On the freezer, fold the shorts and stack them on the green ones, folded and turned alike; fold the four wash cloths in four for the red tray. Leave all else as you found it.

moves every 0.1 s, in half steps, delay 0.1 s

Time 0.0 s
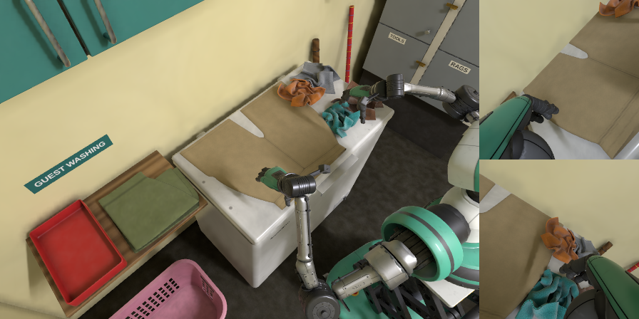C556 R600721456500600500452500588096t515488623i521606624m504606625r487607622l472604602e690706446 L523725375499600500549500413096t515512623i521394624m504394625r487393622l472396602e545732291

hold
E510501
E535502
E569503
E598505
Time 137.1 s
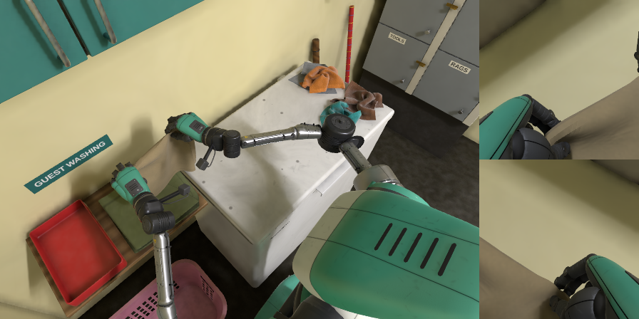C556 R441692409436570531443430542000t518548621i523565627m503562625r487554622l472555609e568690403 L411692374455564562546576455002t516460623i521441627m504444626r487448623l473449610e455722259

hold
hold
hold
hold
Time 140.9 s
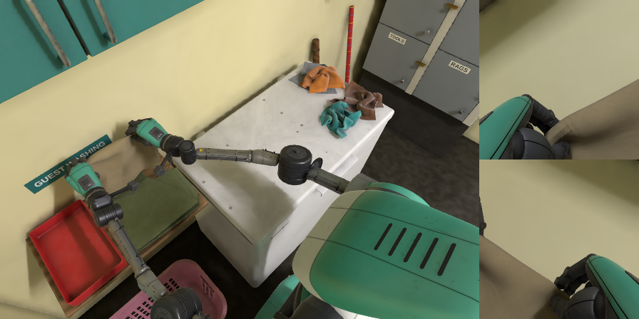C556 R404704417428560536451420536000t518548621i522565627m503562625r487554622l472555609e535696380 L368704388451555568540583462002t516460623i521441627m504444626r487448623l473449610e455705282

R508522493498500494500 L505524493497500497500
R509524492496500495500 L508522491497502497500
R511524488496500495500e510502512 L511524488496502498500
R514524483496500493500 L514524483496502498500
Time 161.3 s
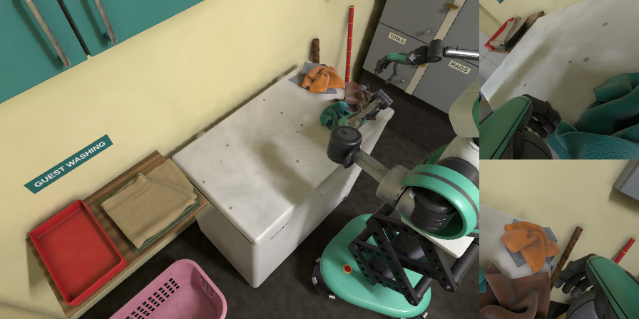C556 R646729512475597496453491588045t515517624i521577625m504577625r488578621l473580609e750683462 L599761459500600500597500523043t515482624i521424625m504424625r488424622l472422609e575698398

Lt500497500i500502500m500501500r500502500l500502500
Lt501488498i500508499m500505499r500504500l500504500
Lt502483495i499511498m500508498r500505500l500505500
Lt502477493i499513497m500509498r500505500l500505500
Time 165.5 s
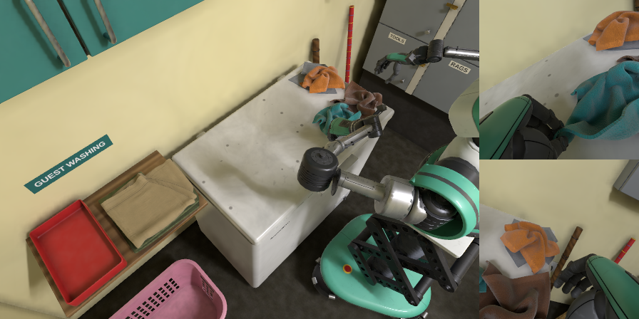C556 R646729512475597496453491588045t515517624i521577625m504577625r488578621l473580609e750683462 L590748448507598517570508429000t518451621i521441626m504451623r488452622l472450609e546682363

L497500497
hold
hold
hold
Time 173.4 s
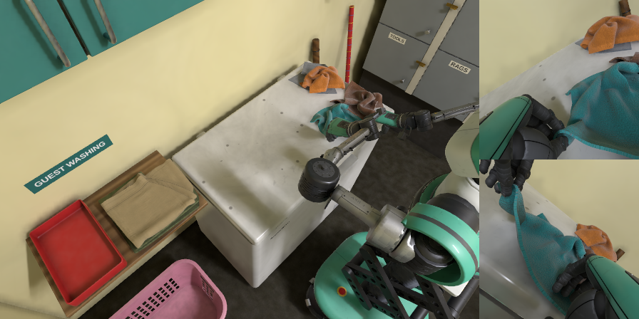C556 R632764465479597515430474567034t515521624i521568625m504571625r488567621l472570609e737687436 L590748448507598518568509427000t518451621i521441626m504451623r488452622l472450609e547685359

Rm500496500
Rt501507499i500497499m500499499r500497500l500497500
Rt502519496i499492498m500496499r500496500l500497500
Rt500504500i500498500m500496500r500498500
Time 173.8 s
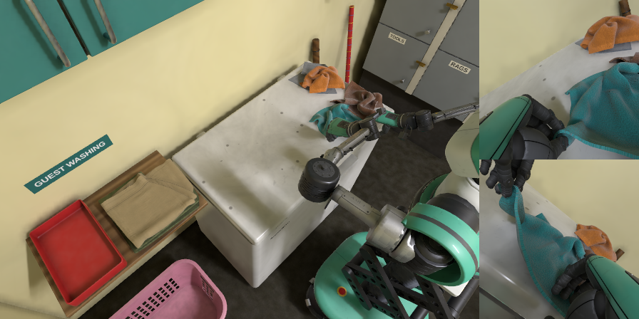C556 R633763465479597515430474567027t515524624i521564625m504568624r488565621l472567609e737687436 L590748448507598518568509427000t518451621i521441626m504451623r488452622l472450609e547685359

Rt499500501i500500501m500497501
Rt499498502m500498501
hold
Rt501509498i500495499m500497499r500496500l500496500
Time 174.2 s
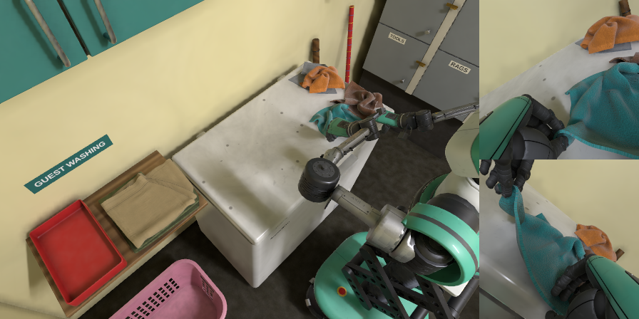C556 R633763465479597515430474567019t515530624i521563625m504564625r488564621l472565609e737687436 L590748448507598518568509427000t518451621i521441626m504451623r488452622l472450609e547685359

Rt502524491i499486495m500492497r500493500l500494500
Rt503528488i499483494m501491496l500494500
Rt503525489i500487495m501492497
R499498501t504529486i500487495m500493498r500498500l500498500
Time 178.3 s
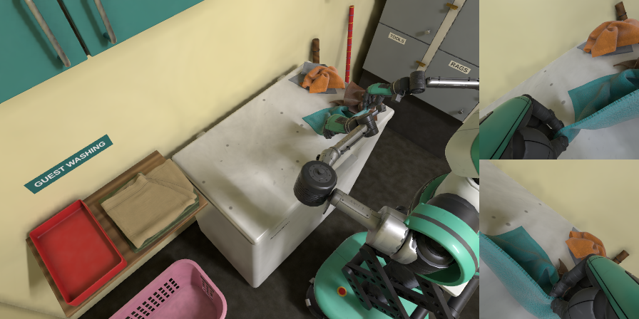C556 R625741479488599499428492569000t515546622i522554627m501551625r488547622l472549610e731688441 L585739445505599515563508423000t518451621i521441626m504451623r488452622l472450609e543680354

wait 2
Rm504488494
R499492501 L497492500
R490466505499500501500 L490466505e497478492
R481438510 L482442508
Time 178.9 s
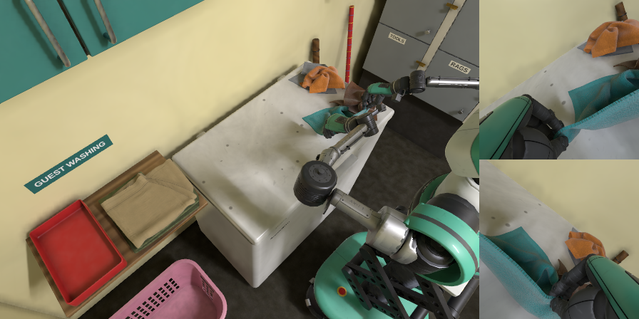C556 R624738479487599499428492569000t517547622i524555627m507553626r488547622l472549610e731688441 L584736445505599515563508423000t518451621i521441626m504451623r488452622l472450609e543678353

R477428511497500503500 L476432508
R474430509 L475436507500502500500
R471432509497500503500 L471438506
R468436506 L469442505e493472481
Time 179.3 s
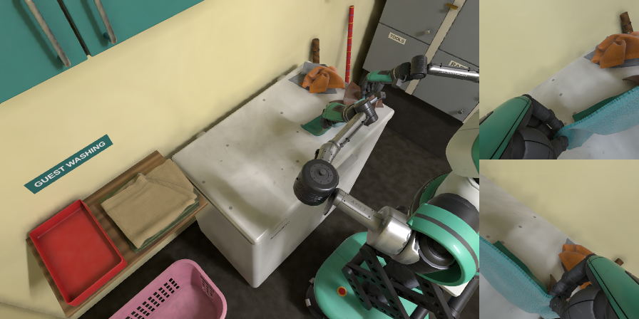C556 R619723481486599497428491569000t517547622i524555627m508553626r488547622l472549610e725689445 L579723447506599515562508422000t518451621i521441626m504451623r488452622l472450609e542673350

R466442505499500501500 L468444503
R465446503e460494524 L466448502501502501500
R463452502499500501500 L467456501
R463458502 L465460501
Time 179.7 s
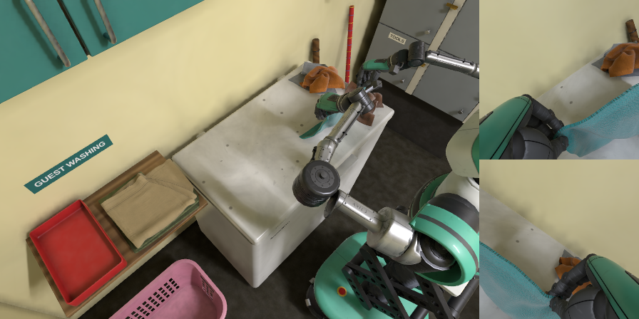C556 R611712482485599496428492569000t517547622i524555627m508553626r488547622l472549610e717688450 L572712447505599516562509422000t518451621i521441626m504451623r488452622l472450609e540669346

R462462501 L462464501
R459466498 L459466498
R456468496 L456468496
R453468496 L454470494
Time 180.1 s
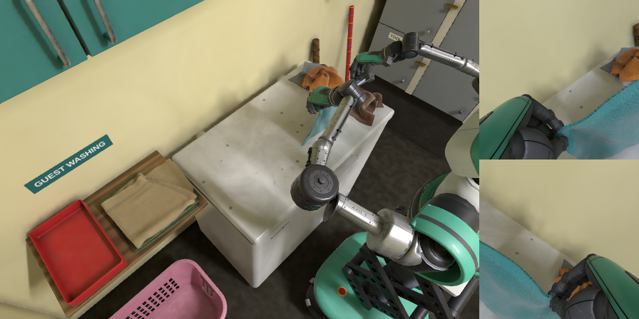C556 R602704482484599496428492569000t517547622i524555627m508553626r488547622l472549610e707688454 L563704447505599515561509422000t518451621i521441626m504451623r488452622l472450609e539667343

R450470493e469498510 L450470493e492490476
R447472490e447490512 L446472492500502500500e489488477
R444474491 L443474489
R441474488 L441474488
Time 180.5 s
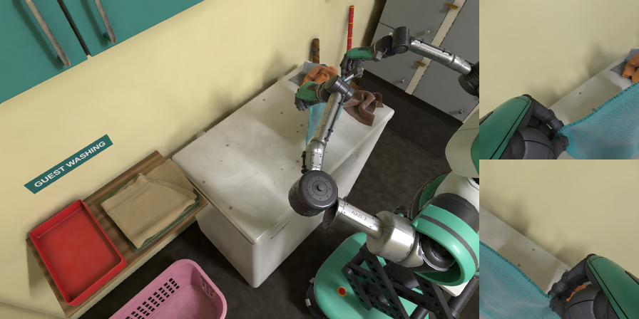C556 R591698480484599496428492569000t517547622i524555627m508553626r488547622l472549610e694686457 L552698445506599515561509421000t518451621i521441626m504451623r488452622l472450609e537666338

R440478487 L440478487
R438480485 L437480484
R435484483 L434482484
R434486481501500501500 L432486483
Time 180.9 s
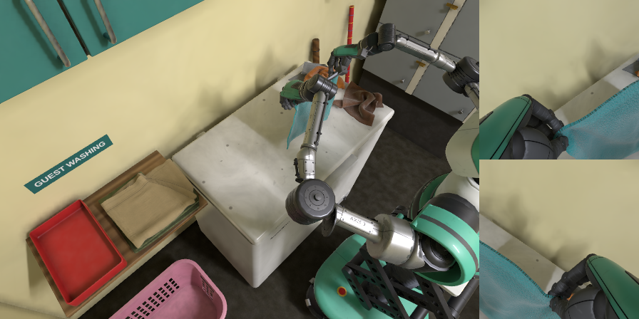C556 R578694477485599496428492569000t517547622i524555627m508553626r488547622l472549610e680684457 L538694442506599515561509421000t518451621i521441626m504451623r488452622l472450609e535667333

R432490480 L429492480500502500500
R437494481 L434494481
R462496488e468498493 L460496488e496498486
R488500495e493494499
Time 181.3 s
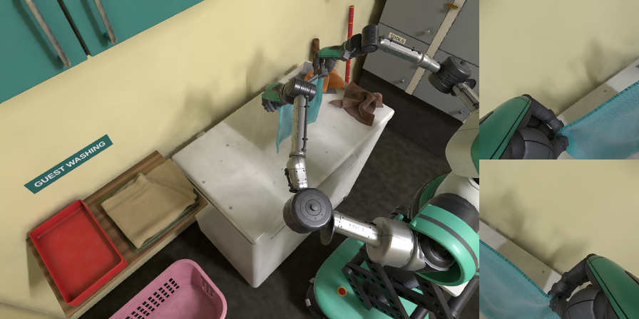C556 R565693474485599496428492569000t517547622i524555627m508553626r488547622l472549610e669682456 L525693438506599515560508421000t518451621i521441626m504451623r488452622l472450609e533668329

hold
R504498501 L504498501
hold
hold
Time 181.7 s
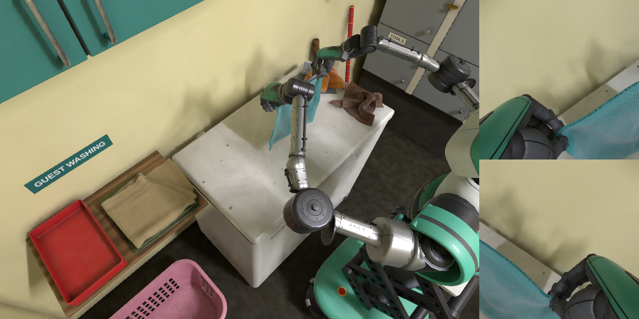C556 R566693474484599496428491569000t517547622i524555627m508553626r488547622l472549610e669681456 L525692438506599515560509421000t518451621i521441626m504451623r488452622l472450609e533668329

hold
hold
hold
hold
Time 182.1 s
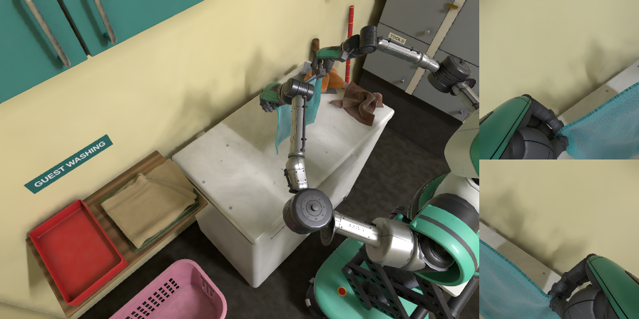C556 R565693474484599496428491569000t517547622i524555627m508553626r488547622l472549610e669681456 L525693438506599515560509421000t518451621i521441626m504451623r488452622l472450609e533668329

hold
hold
hold
hold
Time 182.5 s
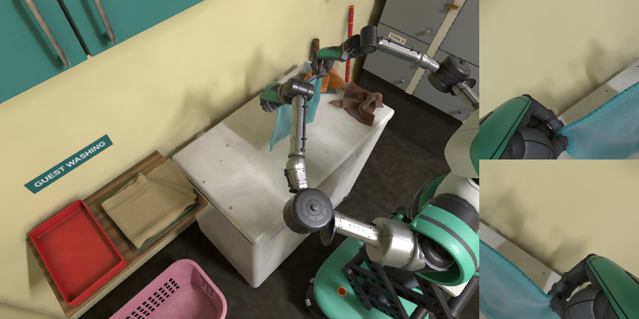C556 R565693474484599496428491569000t517547622i524555627m508553626r488547622l472549610e669681456 L525693438506599515560509421000t518451621i521441626m504451623r488452622l472450609e533668329

hold
hold
hold
hold
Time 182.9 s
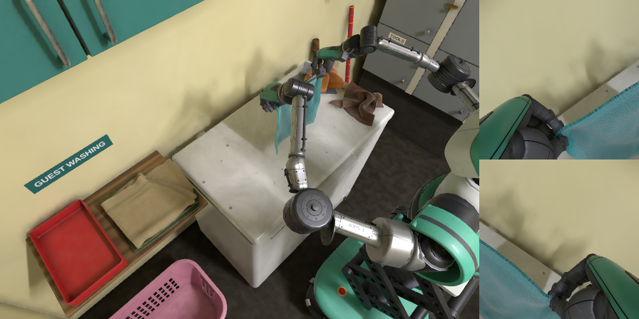C556 R565693474484599496428491569000t517547622i524555627m508553626r488547622l472549610e669681456 L525693438506599515560509421000t518451621i521441626m504451623r488452622l472450609e533668329

hold
hold
hold
hold
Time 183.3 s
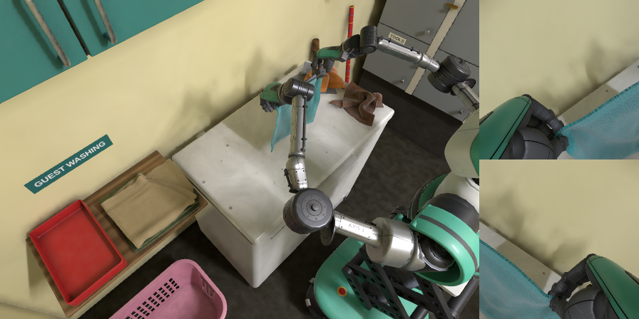C556 R565693474484599496428491569000t517547622i524555627m508553626r488547622l472549610e669681456 L525693438506599515560509421000t518451621i521441626m504451623r488452622l472450609e533668329

hold
hold
hold
hold
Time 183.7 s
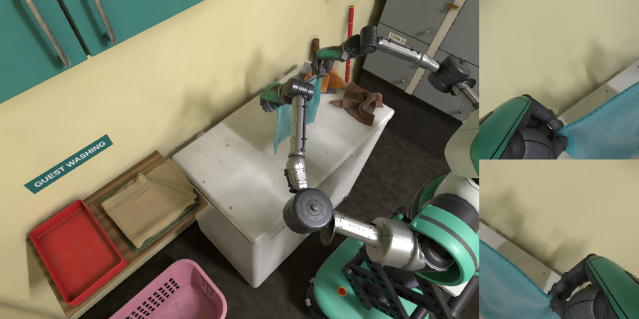C556 R565693474484599496428491569000t517547622i524555627m508553626r488547622l472549610e669681456 L525693438506599515560509421000t518451621i521441626m504451623r488452622l472450609e533668329

hold
hold
hold
hold
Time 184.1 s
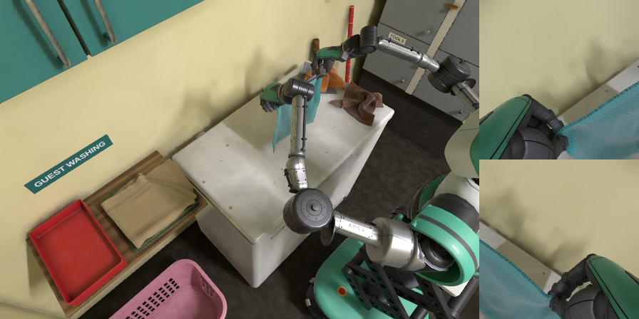C556 R565693474484599496428491569000t517547622i524555627m508553626r488547622l472549610e669681456 L525693438506599515560509421000t518451621i521441626m504451623r488452622l472450609e533668329

hold
R477502525501500501500 L477502525503500503500
R453504552503502503500 L453504552506500502500
R446508561503502505500 L447510563504500501500
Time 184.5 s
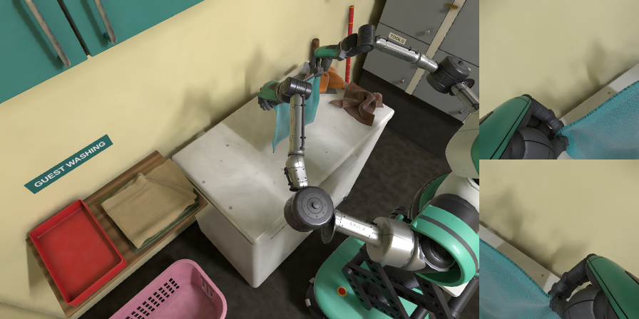C556 R561693479483599497429490569000t517547622i524555627m508553626r488547622l472549610e664681454 L521693443505598517560511421000t518451621i521441626m504451623r488452622l472450609e534669333

R451510555 L450512557503498503500
R462510546504500504500 L462510546504498504500e518502546
R469508534 L471508536504500504500
R479510524 L479510524504500504500
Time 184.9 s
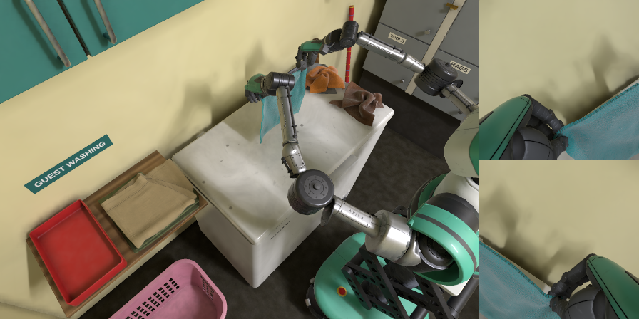C556 R552695490481598499429487569000t517547622i524555627m508553626r488547622l472549610e655680451 L512695454503598519560513421000t518451621i521441626m504451623r488452622l472450609e538670344

R485514516502502504500 L485514516
R493516507 L493516507
R500518500 L500518500
R504520496 L504520496
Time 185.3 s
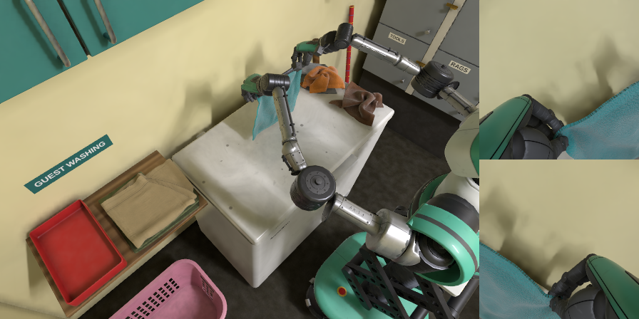C556 R550699492480598500430486570000t517547622i524555627m508553626r488547622l472549610e654682451 L510699456502598520561514422000t518451621i521441626m504451623r488452622l472450609e539672345

R507522493 L507522493
R508524491 L508524491
R508524491 L508524491
R509524490 L509524490
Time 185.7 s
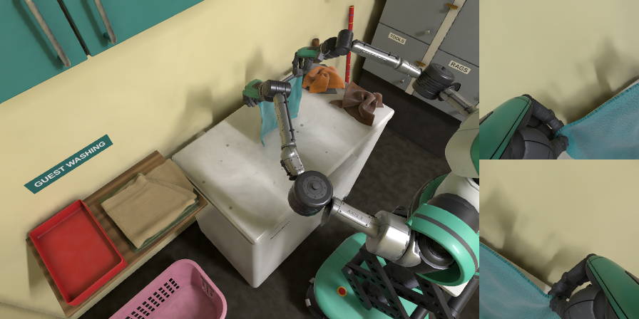C556 R551704490479598500430485570000t517547622i524555627m508553626r488547622l472549610e657685452 L511704455502598520561514422000t518451621i521441626m504451623r488452622l472450609e537674342

R511524488499498499500e522510506 L512524487
R515522484e519504509 L516524482499500499500
R519522479499500499500 L519524479497502497500
R521526476497500497500 L520524478497502497500
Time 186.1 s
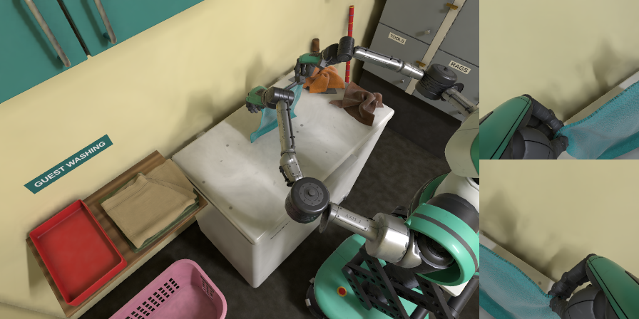C556 R554710486480598499429486570000t517547622i524555627m508553626r488547622l472549610e662688454 L514710451503598519560513421000t518451621i521441626m504451623r488452622l472450609e535676338

R521524476497500497500 L521524476497500497500
R523524475497500497500 L524524473497500497500e490502475
R524524473497500497500 L522524472497500497500e491500474
R524526473497498497500 L524524473497502497500e493500475
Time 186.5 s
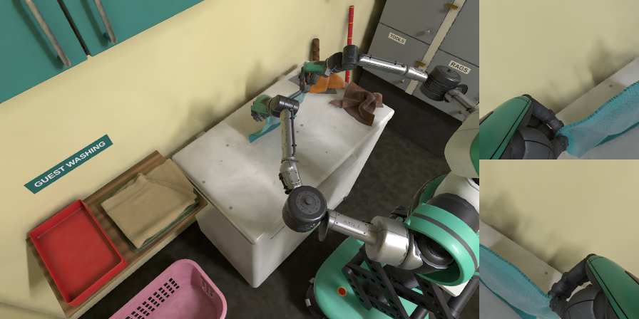C556 R559715481482598497429489570000t517547622i524555627m508553626r488547622l472549610e667691455 L519715446505598517561511421000t518451621i521441626m504451623r488452622l472450609e533677333

R523524475 L524524473497502497500e493504478
R523530475497500497500 L523528475
R521528476 L521528476499500499500
R521526476 L521528476497500497500
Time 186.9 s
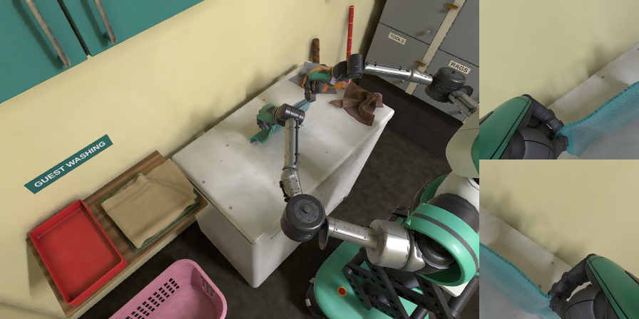C556 R564721476484599496429491570000t517547622i524555627m508553626r488547622l472549610e673693456 L524721440506599516560509421000t518451621i521441626m504451623r488452622l472450609e531679328

R523528475499498499500 L524530473
R523528475497498497500 L524528473
R523528475 L524528473499502499500
R524528473 L524530473497502497500
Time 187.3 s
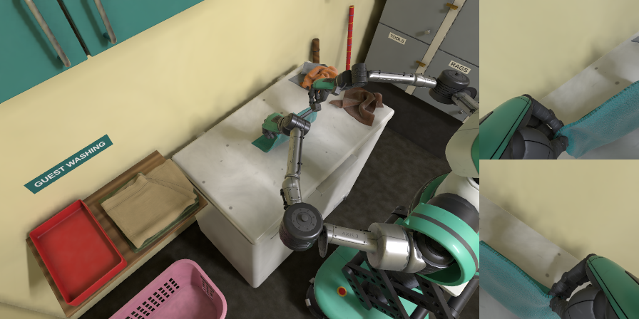C556 R568727470485599495428493569000t517547622i524555627m508553626r488547622l472549610e678696456 L529728435507599514560507420000t518451621i521441626m504451623r488452622l472450609e530681323

R524532473499500499500 L524530473
R524530473 L524530473499500499500
R523528475499500499500 L523528475
R515518484 L515518484e498500487
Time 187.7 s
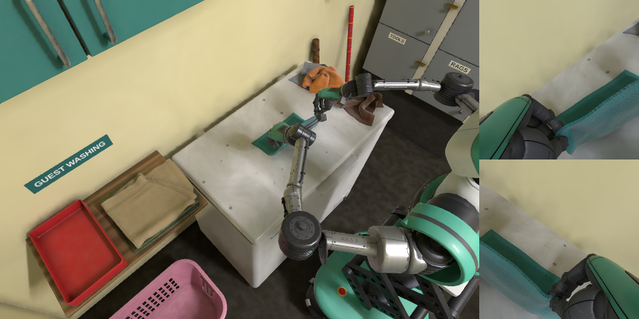C556 R574734464485599494428494569000t517547622i524555627m508553626r488547622l472549610e683699456 L534734429508599513560506420000t518451621i521441626m504451623r488452622l472450609e529683319

hold
hold
hold
hold
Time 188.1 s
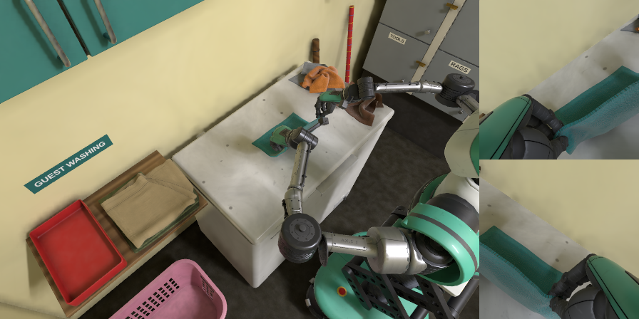C556 R574735464486599494428494569000t517547622i524555627m508553626r488547622l472549610e684700456 L534735428508599513560506420000t518451621i521441626m504451623r488452622l472450609e529683318

hold
hold
L500500500
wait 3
R489500512499500499500e489492501 L489500512499500499500
R479502527498498496500 L476502524497500497500
R474506533497498495500 L471506530497500497500
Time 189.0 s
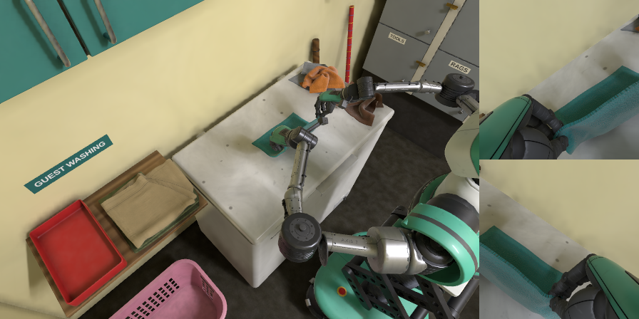C556 R573735465486599493428495569000t517547622i524555627m508553626r488547622l472549610e681699456 L533735430508599512560505420000t518451621i521441626m504451623r488452622l472450609e530683321

R475508531 L473510530497502497500
R476508530497500497500 L475508528497502497500
R478508528497500497500 L475508526
R476510527 L475510526497500500500
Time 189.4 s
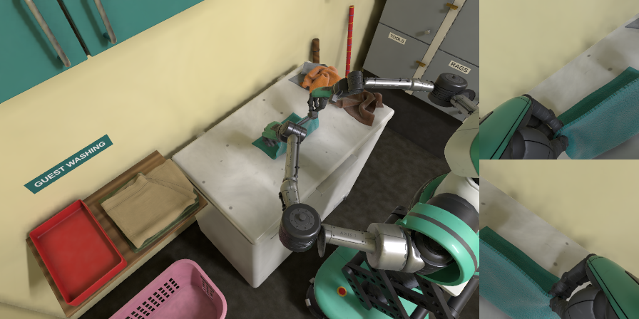C556 R567737472490599491428499569000t517547622i524555627m508553626r488547622l472549610e674699455 L527737436511599509559501420000t518451621i521441626m504451623r488452622l472450609e531684327

R477514525499500499500 L476512527
R479516527497500497500 L476516527499500499500
R479518527 L477518525499500499500
R477520525499498499500 L477520525499500499500
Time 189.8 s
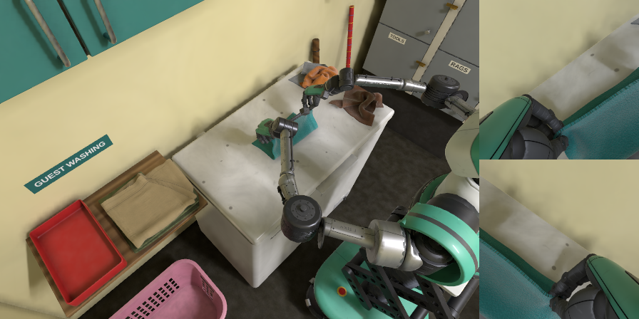C556 R562740478491599489428501569000t517547622i524555627m508553626r488547622l472549610e668700454 L522740442512599507559499419000t518451621i521441626m504451623r488452622l472450609e533686334

R479526524 L479524524499500499500
R479528524499500499500 L479528524499500499500e513508533
R480530522 L479528524
R480528522499500499500 L480528522
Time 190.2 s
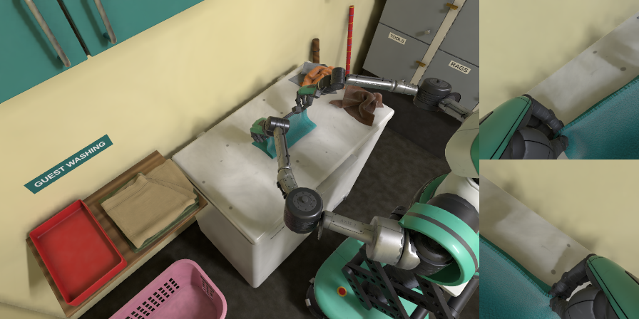C556 R558746483493599487427503568000t517547622i524555627m508553626r488547622l472549610e661701452 L517746447513599505559497419000t518451621i521441626m504451623r488452622l472450609e536689341

R481526521 L481528521500500500500
R483526519 L483526519
R484526518 L483526519
R484526518 L484524518
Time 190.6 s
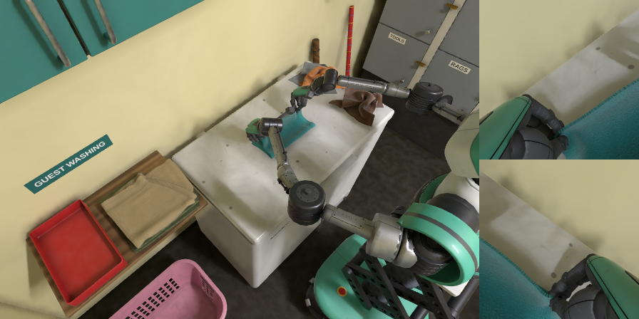C556 R554751487493599487427504568000t517547622i524555627m508553626r488547622l472549610e656702449 L513751451514599505559496419000t518451621i521441626m504451623r488452622l472450609e538692346

R485526516 L485524516
R487526515 L485526516
R488524513 L487524515
R492514509 L492516509
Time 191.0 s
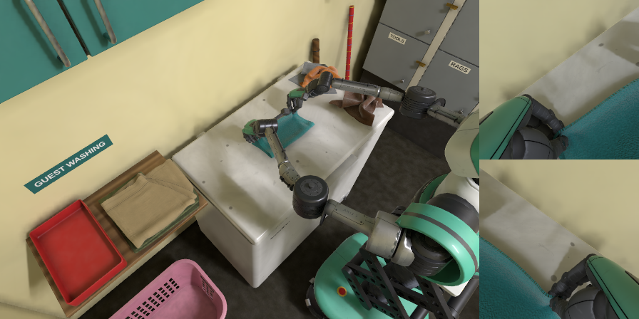C556 R550758491493599487427504568000t517547622i524555627m508553626r488547622l472549610e648704444 L510758455514599505559496419000t518451621i521441626m504451623r488452622l472450609e544697354

hold
hold
R501498499
hold
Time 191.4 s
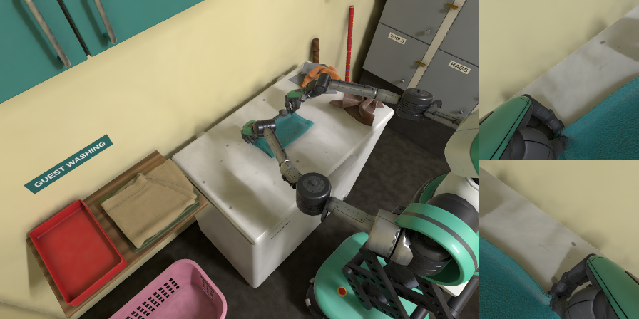C556 R550759492493599487427504568000t517547622i524555627m508553626r488547622l472549610e647704444 L509759456513599505559496419000t518451621i521441626m504451623r488452622l472450609e545697355

hold
Rt502525485i496479490m497490494r499504500l499504500 Lt502478486i499521490m501502498r499496500l500496501
Rt499502497i498499498m497503497r499511501l498513501 Lt499500498i500506496m500491501r499489501l499490501
Rt499482502i499511499m498515499r499523502l499519500 Lt496520503i498492499m500482502r500484500l500483500
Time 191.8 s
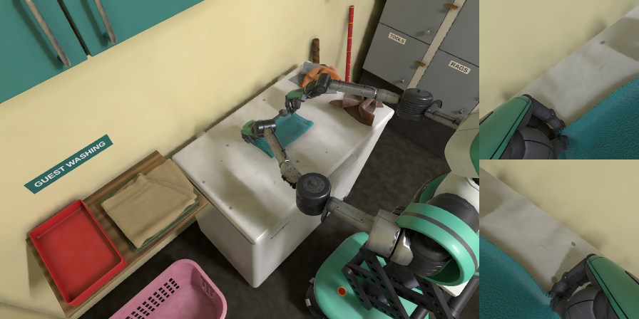C556 R550759492493599487427504568000t515547621i522557627m504553625r487551622l471554610e647704444 L509759456513599505559496419000t521451620i525441626m504449623r487448622l472446610e545697355

Rt500476503i499515499m500517500r500516500l501519500 Lt494525504i496490500m500481503r500482500l500486500
Rt499473504i498512498m500516501r501508499l502510499 Lt496527504i497489500m500485502r501489499l501491499
Rt499488501i499506499m500506500r501504498l502505499 Lt499512501i499495500m500494500r500494500l501494499
Rt499497501i500500499m500501500 Lt500502500i500499500m500499500r500498500
